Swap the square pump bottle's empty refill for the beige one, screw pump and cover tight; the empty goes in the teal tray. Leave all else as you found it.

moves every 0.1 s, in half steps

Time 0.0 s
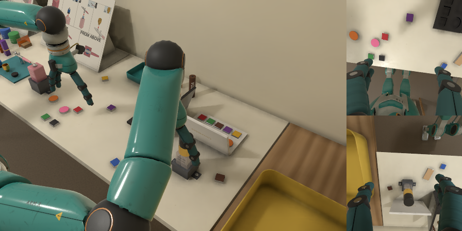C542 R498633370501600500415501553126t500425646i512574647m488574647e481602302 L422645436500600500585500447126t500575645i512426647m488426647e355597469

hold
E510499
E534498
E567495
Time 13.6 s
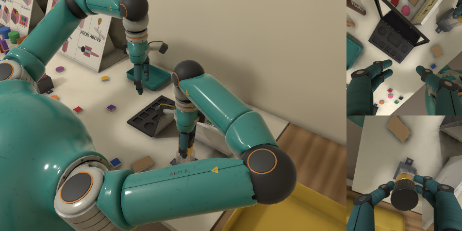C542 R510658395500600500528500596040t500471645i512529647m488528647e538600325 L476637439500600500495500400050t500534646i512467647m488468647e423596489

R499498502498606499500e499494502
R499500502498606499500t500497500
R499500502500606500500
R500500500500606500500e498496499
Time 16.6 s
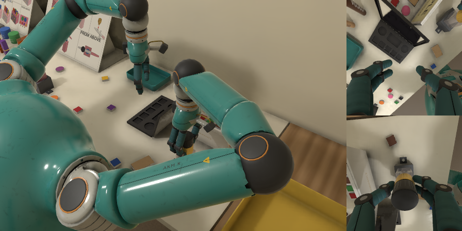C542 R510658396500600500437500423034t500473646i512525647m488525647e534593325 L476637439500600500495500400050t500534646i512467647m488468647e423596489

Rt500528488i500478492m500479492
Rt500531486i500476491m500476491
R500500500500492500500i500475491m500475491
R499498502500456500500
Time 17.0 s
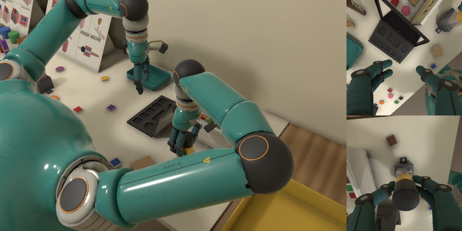C542 R510658396500600500438500421031t500476645i512524646m488524646e535593325 L476637439500600500495500400050t500534646i512467647m488468647e423596489

R499498502500416500500e505508504
R499498502500396500500
R498498499502392501500
R498498499502392501500e504510498
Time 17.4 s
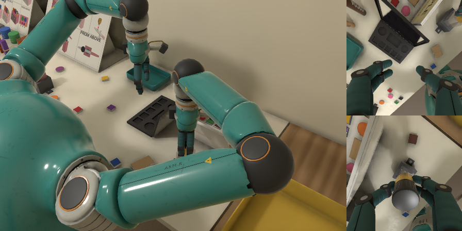C542 R510658396500600500503500400031t500476645i512524646m488523646e535594325 L476637439500600500495500400050t500534646i512467647m488468647e423595489

R498498499502392501500
R498498499502394501500
R498498499502392501500e503510502
R498498499500392500500
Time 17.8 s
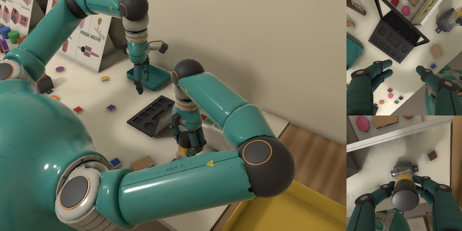C542 R509658395500600500574500432031t500476645i512524646m488523646e536596325 L476637439500600500495500400050t500534646i512467647m488468647e423596489

R498498499502392501500
R500498500502392501500e503508500
R500498500502392501500
R500498497500392500500
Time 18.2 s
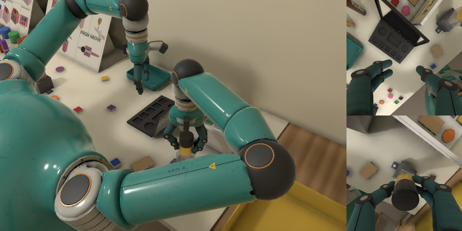C542 R509658395500600500600500505031t500476645i512524646m488523646e537597325 L476637439500600500495500400050t500534646i512467647m488468647e423596489

R500498497500392500500e504510498
R501498498500392503500
R501500498500392503500
R501500498499394502500e503508502
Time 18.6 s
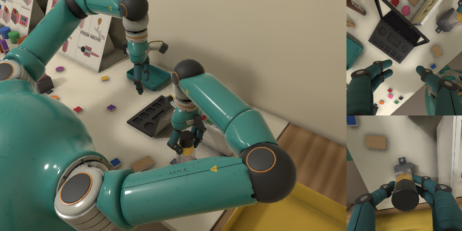C542 R510658395500600500566500575031t500476645i512524646m488523646e537599325 L476637439500600500495500400050t500534646i512467647m488468647e423596489

R500498500500392500500
R502498501500392500500
R500498500499400502500e504508501
R500498500499436502500
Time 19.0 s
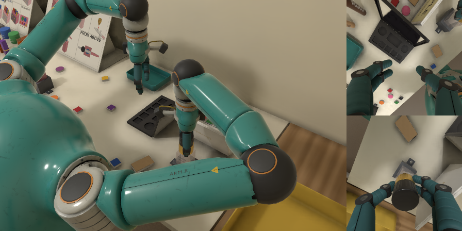C542 R510657395500600500494500600031t500476645i512524646m488523646e538600325 L476637439500600500495500400050t500534646i512467647m488468647e423596489

hold
R501500498500496500500
hold
hold
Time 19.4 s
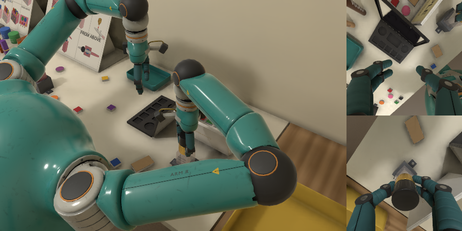C542 R510658395500600500484500599031t500476645i512524646m488523646e538601325 L476637439500600500495500400050t500534646i512467647m488468647e423596489

R500498500500502500500t500523491i500481494m500481494
R500498500500504500500t500508498i500493499m500493499
R500498500498504499500t500499500i500501500m500501500
R500500500498512499500t500498500i500502500m500502500
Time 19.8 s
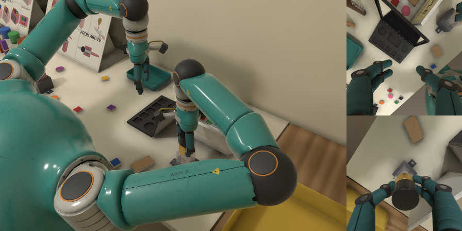C542 R510657395500600500486500599033t500474645i512525647m488524647e538601325 L476637439500600500495500400050t500534646i512467647m488468647e423596489

R500500500500546500500t500497500i500503500m500503500
R498500499500584500500t500497500i500504500m500504500e498496499
R498500499500602500500t500494500i500506500m500506500
R499500502500604500500t500496500i500504500
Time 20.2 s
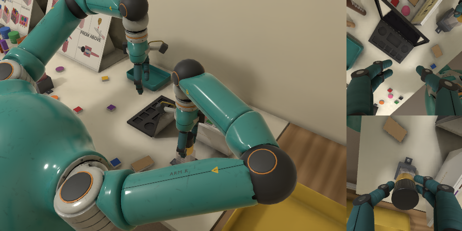C542 R510657395500600500538500593042t500470645i512529647m488529647e538600325 L476637439500600500495500400050t500534646i512467647m488468647e423595489

R499500502500606500500m500503500e498496499
R499500502498606499500
R500500500498606499500
R499500502500606500500e497494500
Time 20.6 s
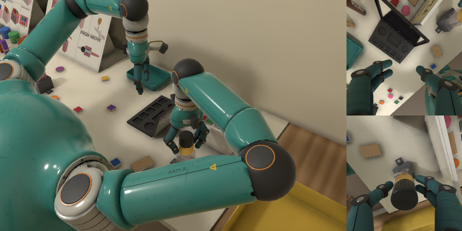C542 R510657395500600500592500539046t500468645i512531647m488532647e537598325 L476637439500600500495500400050t500534646i512467647m488468647e423596489

R499500502500606500500
R500500500500608500500
R502500501500606500500e497494500
R502500501498606499500
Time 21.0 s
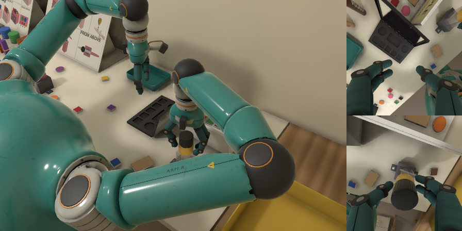C542 R509657395500600500592500462046t500468645i512531647m488532647e536596325 L476637439500600500495500400050t500534646i512467647m488468647e423596489

R502500501498606499500e499496502
R500500500498606499500
R500500500500606500500
R500500500501606498500e496494499
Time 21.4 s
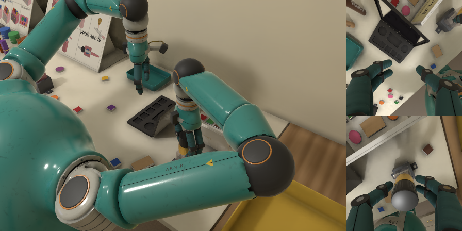C542 R510657396500600500538500407046t500468645i512531647m488532647e535595325 L476637439500600500495500400050t500534646i512467647m488468647e423596489

R500500500498606499500
R502500501498606499500
R502498501498608499500e498494499
R500500500500600500500
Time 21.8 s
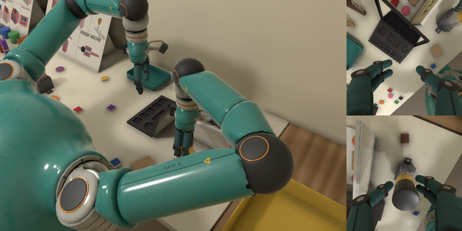C542 R510657396500600500461500408046t500468645i512531647m488532647e535593325 L476637439500600500495500400050t500534646i512467647m488468647e423596489

R501502498500562500500
R500500500500524500500
hold
hold
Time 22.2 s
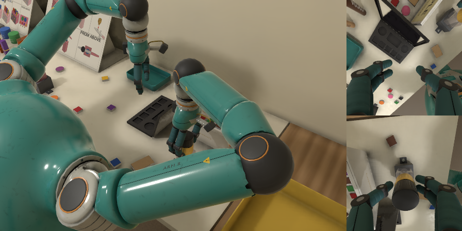C542 R510657396500600500436500423046t500468645i512531647m488532647e535593325 L476637439500600500495500400050t500534646i512467647m488468647e423596489

Rt500504501i500495500m500495500
Ri500494500
Rt500505500m500494500
Rt500506500i500494500m500494500
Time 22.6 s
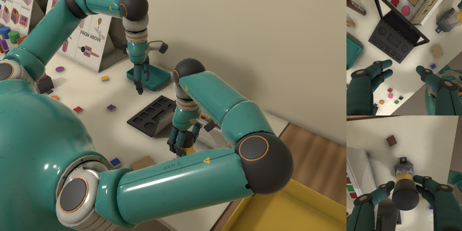C542 R510657396500600500437500423037t500472646i512526647m488527647e534593325 L476637439500600500495500400050t500534646i512467647m488468647e423596489

Rt500506500i500494500m500494500
Rt500501499i500499499m500498499
Rt500512496i500490497m500490497
Rt500524490i500482493m500481493
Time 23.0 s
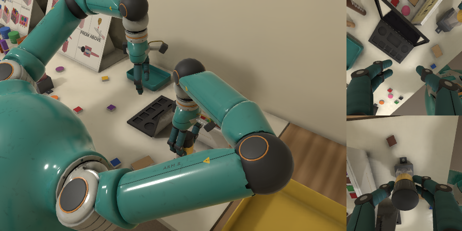C542 R510657396500600500437500423033t500474645i512524647m488525647e534593325 L476637439500600500495500400050t500534646i512467647m488468647e423596489

R500500500500492500500t500532485i500475491m500475491
R500498500500456500500
R500498500500416500500m500475491e504508501
R500498500502396501500i500475491
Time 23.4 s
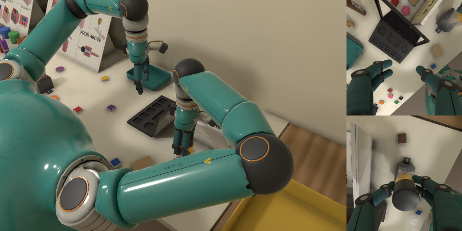C542 R510658396500600500474500404031t500476645i512524646m488524646e535593325 L476637439500600500495500400050t500534646i512467647m488468647e423596489

R500498500502392501500
R500498500502394501500e504510501
R497498500500392500500
R498498499502392501500
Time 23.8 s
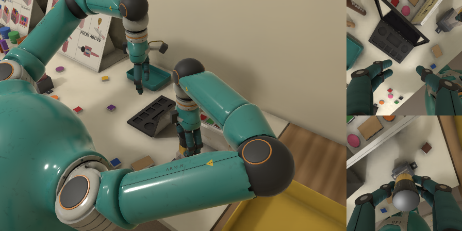C542 R510657395500600499550499413031t500476645i512524646m488524646e536595325 L476637439500600500495500400050t500534646i512467647m488468647e423596489

R498498499502392501500e504508498
R500498500502392501500
R500498500502392501500
R498498499502392501500e503510500
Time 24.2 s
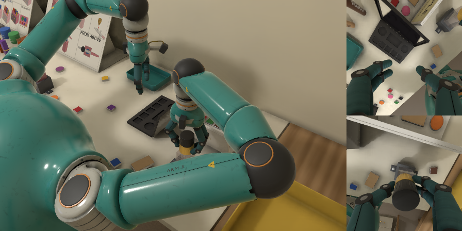C542 R510657395500600500597500476031t500476645i512524646m488524646e536596325 L476637439500600500495500400050t500534646i512467647m488468647e423595489

R498498499502392501500
R500498500500394500500
R500498500500392500500e504508501
R498498499500392503500
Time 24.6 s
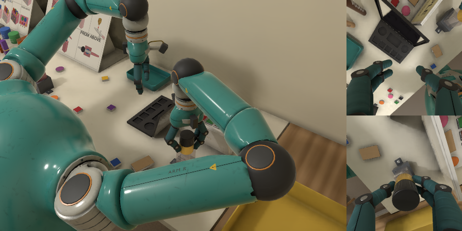C542 R509657395500600500585500552031t500476645i512524646m488524646e537598325 L476637439500600500495500400050t500534646i512467647m488468647e423596489

R501498498500392503500
R501498498500392500500e503508500
R501498498500392500500
R500500500499394502500
